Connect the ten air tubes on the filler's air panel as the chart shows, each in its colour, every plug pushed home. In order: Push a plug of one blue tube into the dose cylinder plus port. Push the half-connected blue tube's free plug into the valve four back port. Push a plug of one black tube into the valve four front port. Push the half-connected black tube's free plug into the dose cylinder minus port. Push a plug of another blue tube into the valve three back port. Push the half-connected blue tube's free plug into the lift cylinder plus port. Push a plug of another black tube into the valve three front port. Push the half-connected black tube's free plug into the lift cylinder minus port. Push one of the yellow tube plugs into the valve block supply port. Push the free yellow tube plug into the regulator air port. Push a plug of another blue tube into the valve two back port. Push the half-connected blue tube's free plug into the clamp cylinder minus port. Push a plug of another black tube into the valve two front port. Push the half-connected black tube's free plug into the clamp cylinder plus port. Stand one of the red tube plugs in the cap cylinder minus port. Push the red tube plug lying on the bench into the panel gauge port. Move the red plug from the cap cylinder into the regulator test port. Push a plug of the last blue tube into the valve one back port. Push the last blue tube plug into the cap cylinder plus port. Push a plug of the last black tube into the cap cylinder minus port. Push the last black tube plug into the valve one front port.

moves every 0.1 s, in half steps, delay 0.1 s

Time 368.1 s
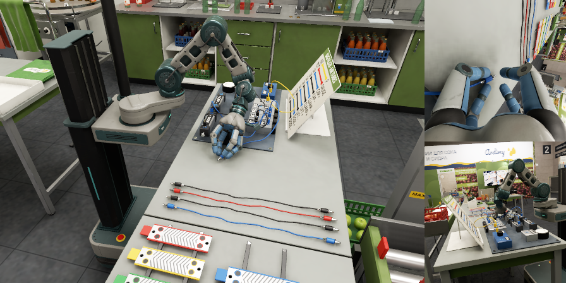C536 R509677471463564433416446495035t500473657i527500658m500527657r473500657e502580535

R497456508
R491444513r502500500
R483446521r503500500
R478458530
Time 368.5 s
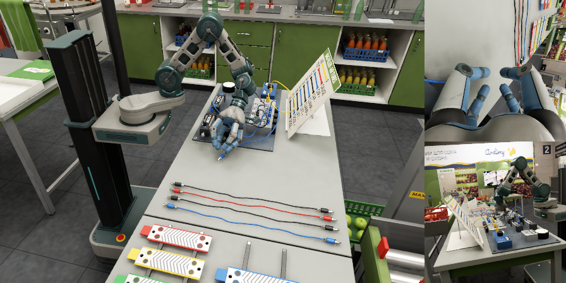C536 R508667474463564433416446495035t500473658i527500658m500527658r470500658e495574538

R476472530
R478482530
R485490520
R493494510
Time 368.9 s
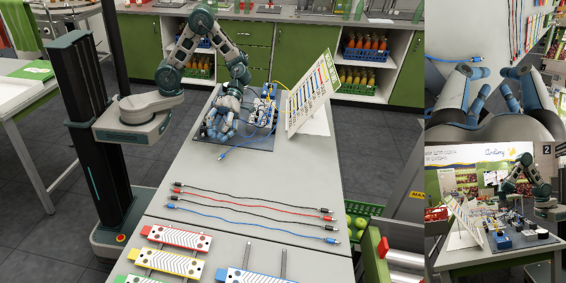C536 R503661480463564433416446495035t500473658i527500658m500527658r472500658e489571542

hold
R500500500
hold
R506502489505502498500
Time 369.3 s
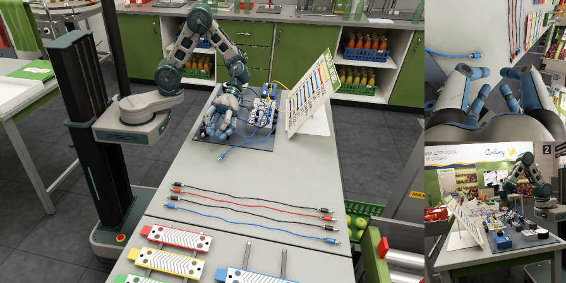C536 R503661481463564433416446495035t500473658i527500658m500527658r472500658e488571542

R518508468512506492500
R524518452519512489500
R523532453524516485500
R516544467522514486500
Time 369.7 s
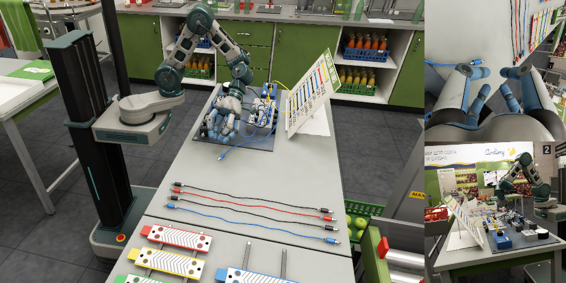C536 R507664474463573442413451495035t500473658i527500658m500527658r472500658e490571533

R510554482511508491500
R504552494505502496500
R502540499
R503524497498500501500
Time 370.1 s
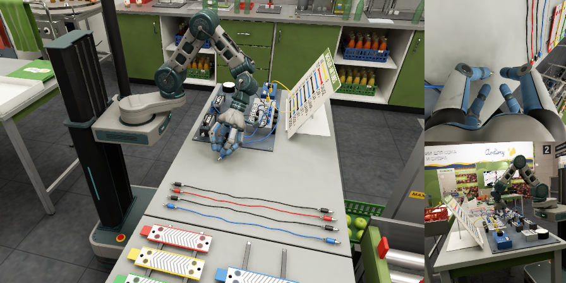C536 R509675471464579450410456496035t500473658i527500658m500527658r472500658e494574528

R506510495495500502500
R514504496490498507500
R514502496485498511500
R514502496483500512500
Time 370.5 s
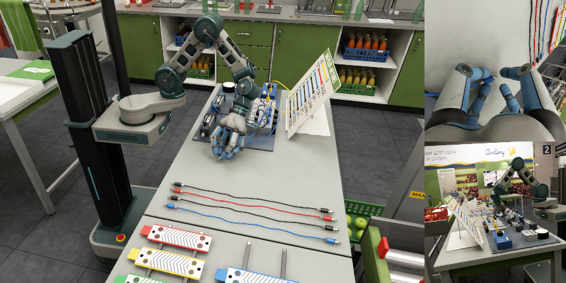C536 R510677470461575446412453498034t500474657i527500658m500527658r474500657e500578528

R510502498482500513500
R505506498485500511500t500502499i496500498m500496498r503500499
R504510498t500507497i489500495m500489495r510500496
R501514497t500510496i482500492m500482492r516500493
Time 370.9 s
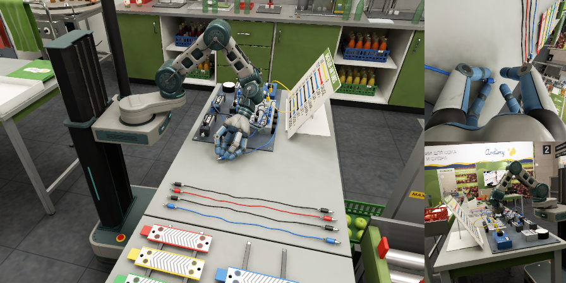C536 R512677469455565439416446504031t500476656i525500657m500525657r476500656e506584530

R497516499t500509496i484500493m500484493r515500493
R498514501t500504499i492500497m500492497r508500496
R498512501501500502500t500499502i504500503m500504503r501500501
Rt500497502i506500504m500506504r499500501
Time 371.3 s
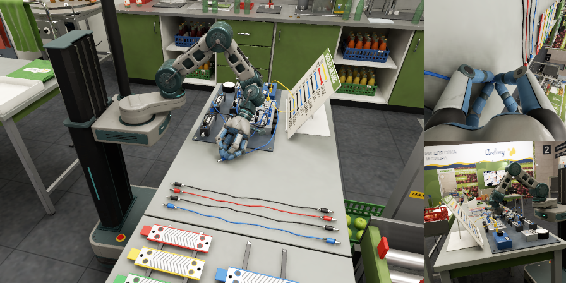C536 R512679469456565438416447505010t500482653i511500651m500512651r483500653e507585530

R498508501t500498502r500500501
R498488501
R498470501
R497470499t500501500i499500500m500499500r503500499
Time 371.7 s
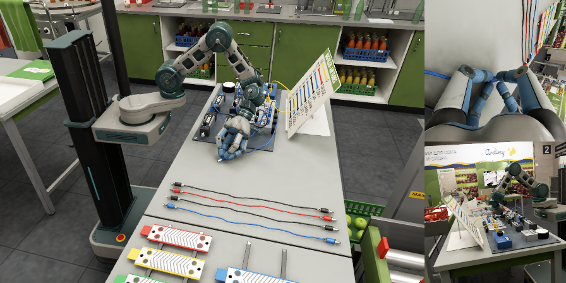C536 R512677469455565438416446504018t500480656i516500655m500517655r481500655e506583531

hold
hold
Rt500502500
Ri499500500m500499500
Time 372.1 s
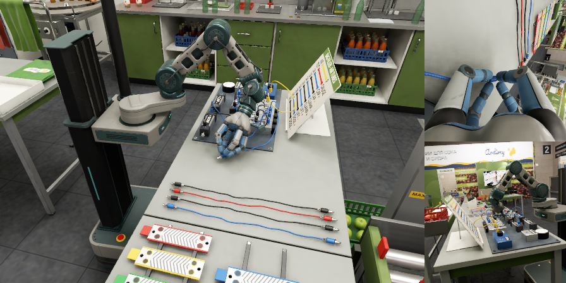C536 R512674469455565438416446504017t500480656i516500655m500516654r482500655e505583531

R500498500
R502496499t500503499r503500500
R500494500i499500500m500499500
Rr504500499
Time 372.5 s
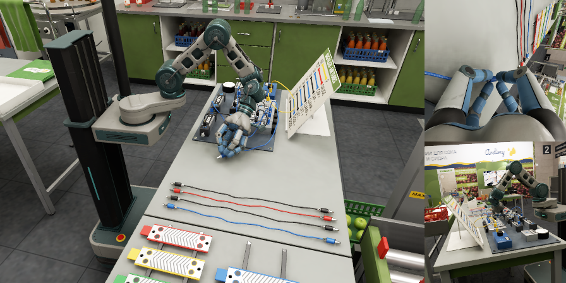C536 R512674469455565438416446504016t500480656i515500655m500515654r482500655e505582531

R500500500t500503499i499500500m500499500
Rr504500498
Ri499500500m500499500
R498498496t500503499
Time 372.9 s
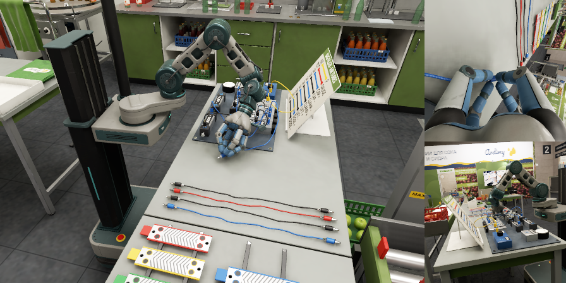C536 R512674469455565438416446504014t500481656i514500655m500514654r482500656e505582531

R497498488
R494498483
R493498479
R494498483
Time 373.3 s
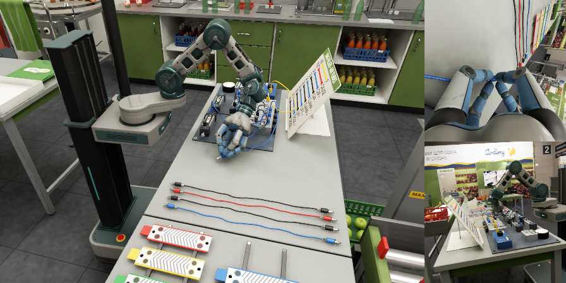C536 R511673466455565438416446504014t500481657i513500654m500514654r482500655e504582529

R498498490
hold
hold
R500508500
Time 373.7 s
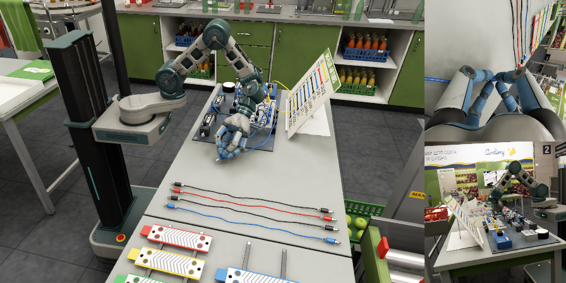C536 R511673465455565438416446504014t500481657i513500654m500514654r482500655e504582528

R500518500
R500520500
R500516500
R500508500t500501500i503500501m500503501r501500500
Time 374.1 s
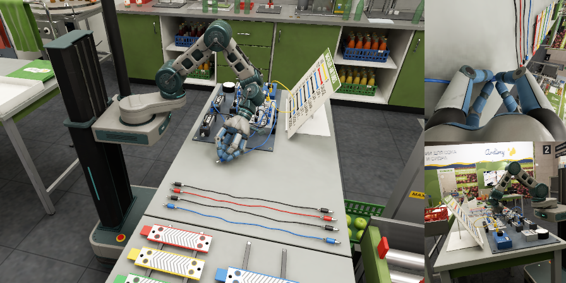C536 R511676465455565438416445504014t500481657i513500654m500514654r482500655e506584527

Rt500496500i509500502m500509502r495500501
Rt500493501i513500503m500513503r491500502
R500500500t500492500i511500502r491500501
Rt500495501r494500501
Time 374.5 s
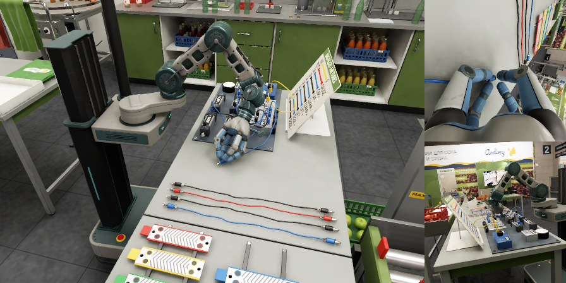C536 R511677465455565438416446504028t500476657i522500657m500523657r477500657e506584527

hold
hold
R500498500
R500484500
R499466503
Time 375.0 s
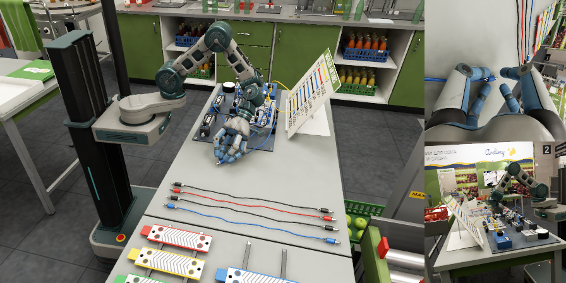C536 R511676465455565438416446504035t500473658i527500657m500527658r473500657e505583528

R493450510
R490444518
R484452527
R481464535
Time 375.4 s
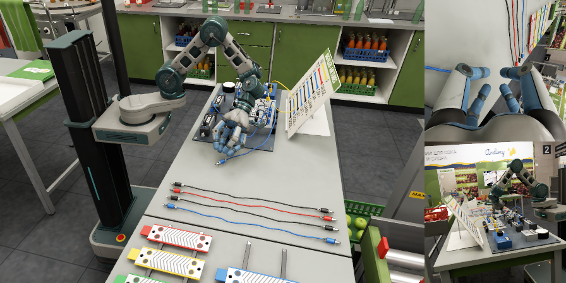C536 R509666467455565438416446504035t500473658i527500657m500527658r473500657e499577531

R480476533
R484486529
R491494515
R498498505
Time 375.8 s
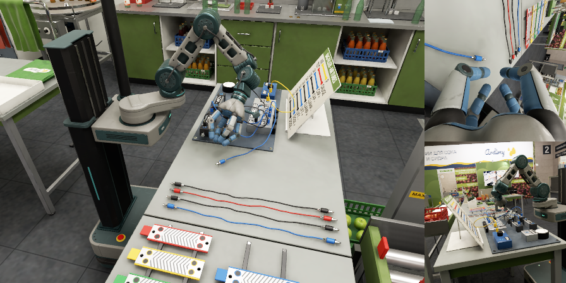C536 R505661474455565438416446504035t500473658i527500657m500527658r473500657e495574536

hold
hold
R509506485496510502500
R517512468495522504500
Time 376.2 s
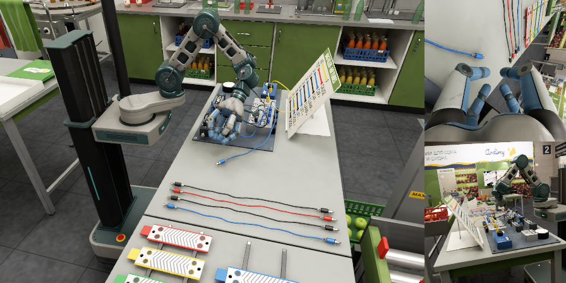C536 R506661473453564439416446507035t500473658i527500657m500527658r473500657e497575535

R520520461496530506500
R516524462494532507500
R510528469492532506500
R507534477494530505500
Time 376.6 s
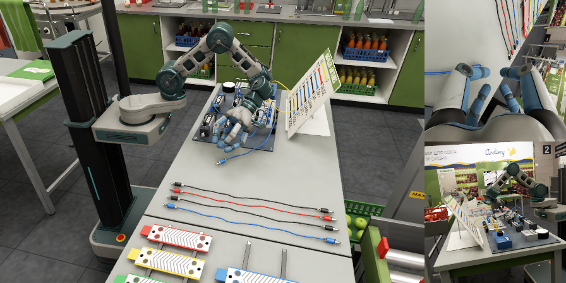C536 R509666466437559449423443528035t500473658i527500657m500527658r473500657e511588524

R502542484495520504500
R497546488
R498538495
R499528498t500501500m500499500
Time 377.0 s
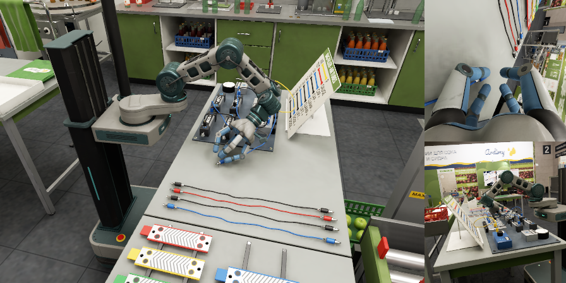C536 R509675464432557454427442536035t500473658i527500657m500527658r473500657e517598519

R500520500t500504498i495500498m500494498r505500498
R500516500t500503500i497500500m500498500r503500500
R500516500t500504498i493500497m500493497r506500498
R500516500t500506498i488500495m500488495r510500496
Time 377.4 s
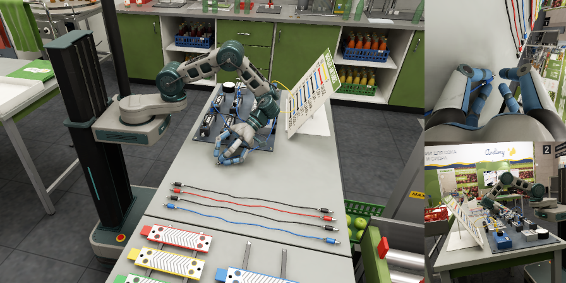C536 R509678464432557453427442537025t500479656i523500656m500523657r479500655e517599519

R500516500t500506497i486500493m500485493r511500495
Ri490500495m500490495r509500496
Rt500503499i497500499m500496498r507500497
Ri501500501m500501501r506500498
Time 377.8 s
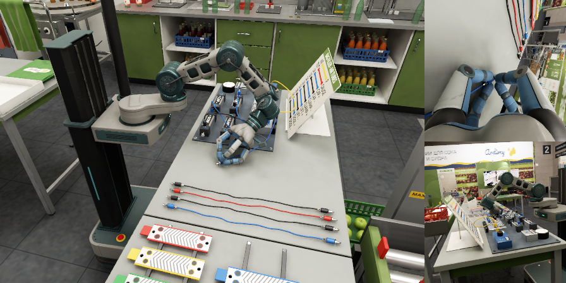C536 R509678464432557453427443537011t500481654i512500652m500511652r482500654e518599519

Ri500500501m500500501r507500497
Rt500505498i496500498m500497498r510500495
Rm500495497r511500495
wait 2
R500504500
R500494500
R500480500
R500470500t500504498i499500500m500499500r509500496
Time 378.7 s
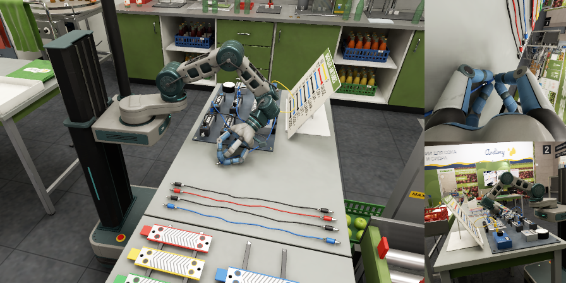C536 R509677464432557454427442536011t500480655i511500651m500511651r481500654e517598519

R500478500t500501500i505500503m500505503r503500499
Rt500500501i507500503m500507503r501500499
Rr501500499
Rt500503499i501500501m500501501r503500499
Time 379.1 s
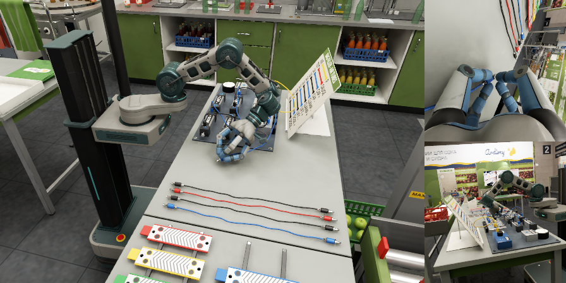C536 R509674464432557454427442536019t500478656i517500654m500516654r480500655e516597519

hold
R500498500
R500496500r504500499
R500496500
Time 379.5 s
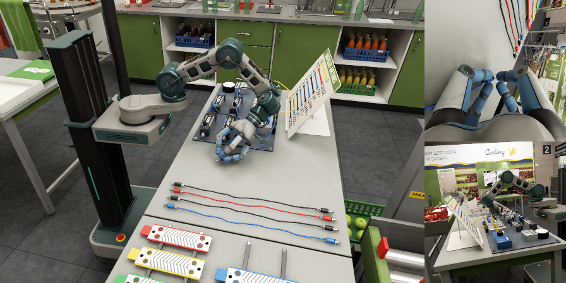C536 R509673464432557454427442536017t500479656i516500654m500515654r481500655e516597519

hold
hold
R500496500
R500494500
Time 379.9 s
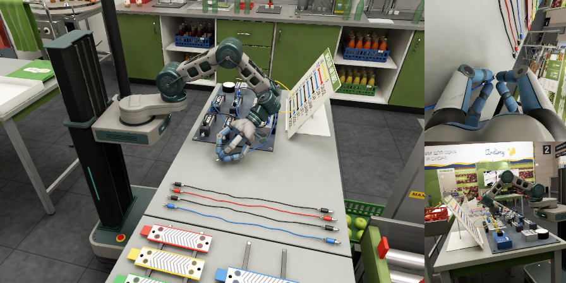C536 R509673464432557454427442536017t500479656i516500654m500515654r481500655e516596519

hold
hold
hold
R502476499507500490500
R509450500514500478500
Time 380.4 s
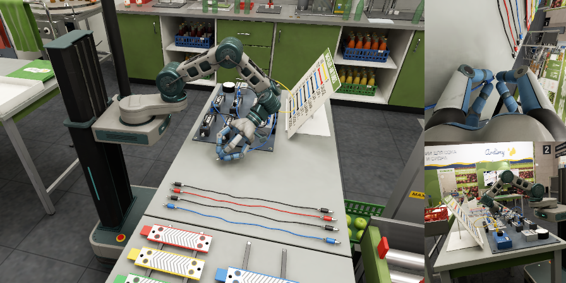C536 R509672464432558454427442536017t500479656i516500654m500515654r481500655e515594519

R516426506522500466500t500504499i498500499m500498499r505500498
R524414515529500458500t500506498i496500498m500496498r507500497
R525410526533500452500t500507497i495500497m500495497r509500496
R521416537535500447500t500508496i494500497m500494497r511500495
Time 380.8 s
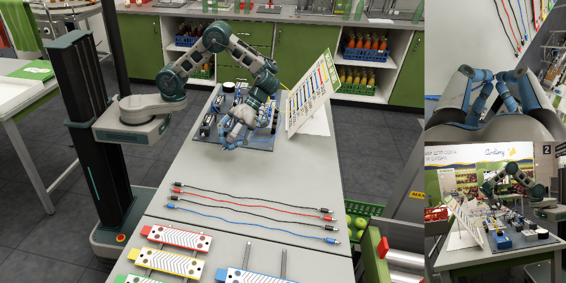C536 R514657466451580467413458526014t500480656i514500653m500513653r481500655e496574520

R513428549536494449500t500509496i494500497m500494497r512500494
R505438555535490451500t500510495i493500496m500493496r514500493
R497452556531488457500i493500497
R490466557529488463500m500494497
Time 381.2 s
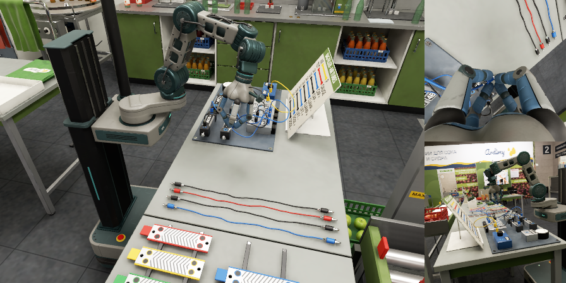C536 R517643477484598488402486514011t500481656i511500652m500510651r483500655e471563529

R490474555528488465500
R486482557529488467500
R481490559532486468500
R477498561534482467500
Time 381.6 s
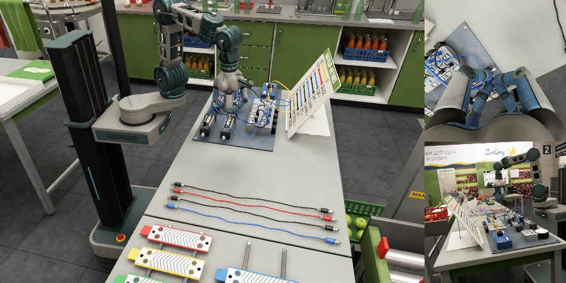C536 R515638490508599507400508504010t500481656i510500652m500510652r483500655e459561535

R473512558538478468500
R472530550542476466500
R479548527539478469500
R487558506533484476500
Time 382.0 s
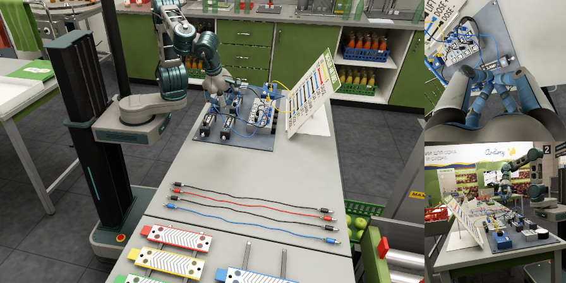C536 R509641502527590535405531493010t500481655i510500652m500510652r483500655e459561529

R494558496521492488500
R498548495509498496500
R499528498
hold
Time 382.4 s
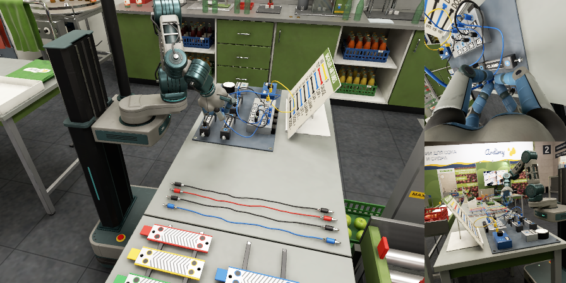C536 R508652502532582548409540492010t500481655i510500652m500510652r483500655e461562518

Rt500508497i497500498m500496498r511500495
Rt500504499i502500501m500502501r505500498
Rt500503499i504500502m500504502r503500499
Rm500503502r504500499
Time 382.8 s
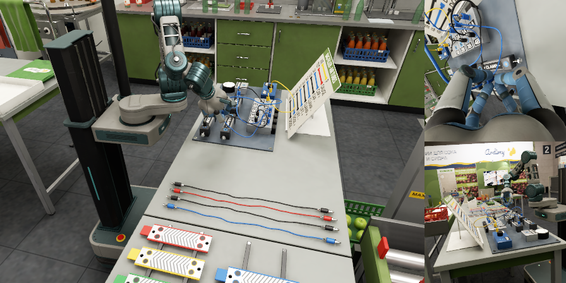C536 R508652502532582547409540492012t500480656i512500653m500511652r482500655e461562519

R504504498t500505498i500500501m500500501r506500497
R511518495i499500499m500499499
R516532491i498500499m500498499r507500497
R510538493t500506498i498500499m500498499r508500497
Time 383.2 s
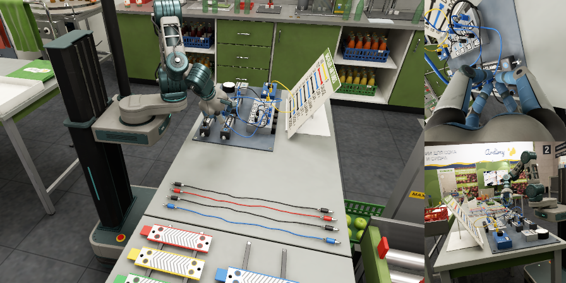C536 R510655501532582547409540492014t500480656i513500653m500512653r482500655e462563516

R503536497497500499500t500508497i496500498m500496498r510500496
R500530500t500509496i494500497m500494497r512500494
R500522500t500511495i492500496m500492496r515500493
R500514500t500507497i497500499m500497499r510500496
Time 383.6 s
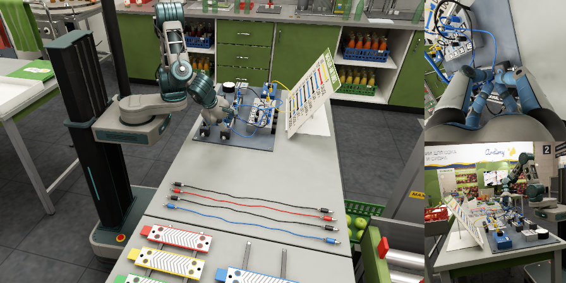C536 R511662500532582547409540492011t500481656i511500653m500510652r482500656e464564513

R500508500t500505498i500500501m500500501r506500497
R500506500r507500497
R500506500t500506498
R500506500
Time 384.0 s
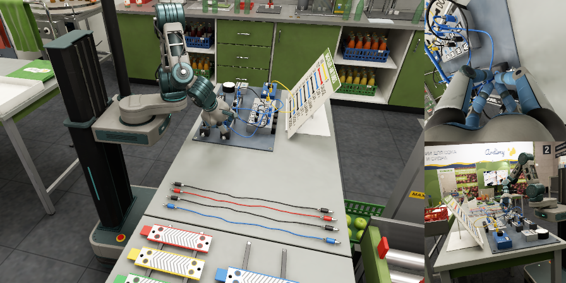C536 R511664500532583547409540492012t500480657i512500654m500511654r482500656e464564512

R500506500
R500508500t500508497i496500498m500496498r510500496
Rt500510495i494500496m500494496r512500494
R501504502t500506497i494500497m500494497r509500496
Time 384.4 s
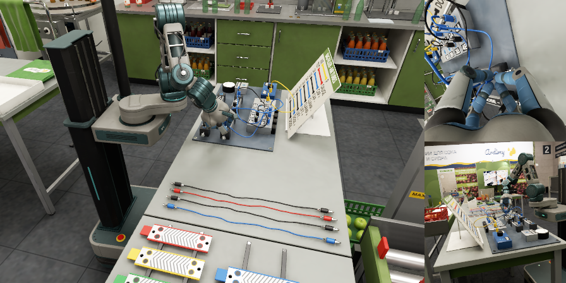C536 R511666500532582547409540492006t500486655i512500654m500511654r487500654e464564511

R500500500t500504499i494500497m500493497r507500497
Rt500495504i506500504m500506504r494500504
Rt500497502i502500502m500502502r498500502
Rt500504498i492500496m500492496r508500496
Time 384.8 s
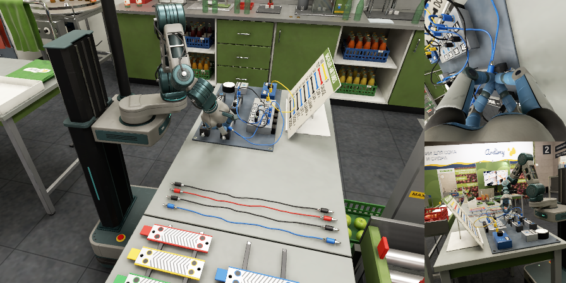C536 R511666500532583547409540492007t500486656i513500655m500512655r487500655e464564511

Rt500501500i499500500m500499500r501500500
R500500500t500505498i494500497m500493497r507500497
Rt500501500i499500499m500498499r501500499
Rt500497502i504500503m500505503r496500503
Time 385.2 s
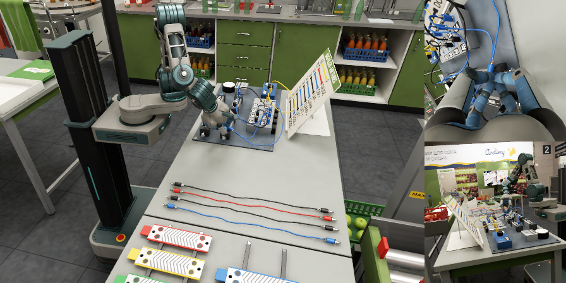C536 R511666500532583546409540492005t500488655i511500654m500511655r489500655e464564511

R494492496498500501500i505500503m500505503r495500503
R488480492496500502500t500494501i507500502m500507502r493500502
R481470491495500504500t500490501i510500501m500510501r490500501
R475464494495500504500t500497500i503500500m500503500r497500500
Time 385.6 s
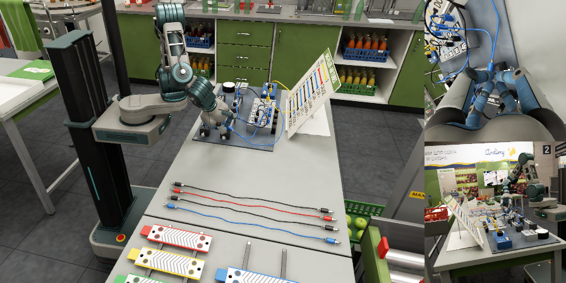C536 R509663499531584545408539491015t500483657i517500657m500517657r483500657e463563515

R473462499495500504500t500492500i509500500m500509500r491500500
R473462503495500504500i506500500
R476468504
R480474505499498503500
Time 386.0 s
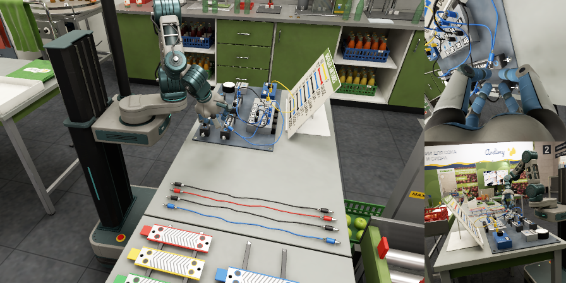C536 R503655499529586541407536490032t500474657i525500657m500525657r474500657e460561523

R488484503
R495494502
hold
hold
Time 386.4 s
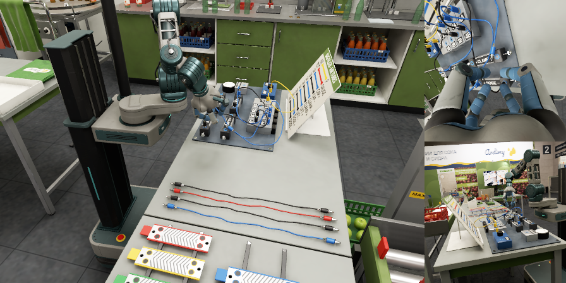C536 R501652500528587541407535489035t500473657i527500657m500527658r473500657e459561525

R498482481498500501500t500497500i503500500m500503500r497500500
R497468464495498502500i504500500
R496470451486484508500t500497500m500503500
R496480451481466511500
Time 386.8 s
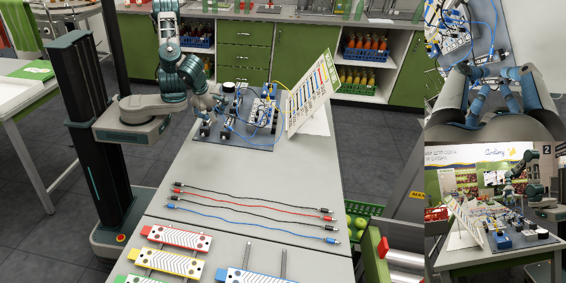C536 R500648494526588539407533486040t500471657i529500657m500529658r470500657e460561523

R500488465482450508500
R501494478487438506500
R502496486490432502500
R501496488489430500500
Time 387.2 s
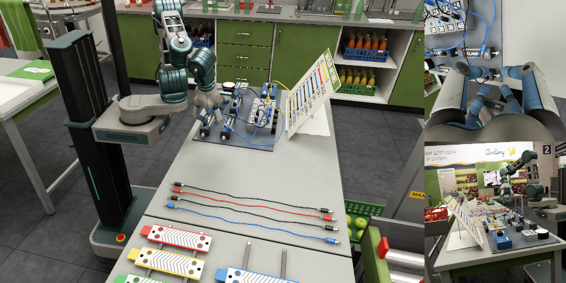C536 R500646487506594534419525447042t500470657i531500657m500530658r470500657e462562519

R502496490489430500500
R502496495491430500500
R502498495490432498500
R502496495489432496500
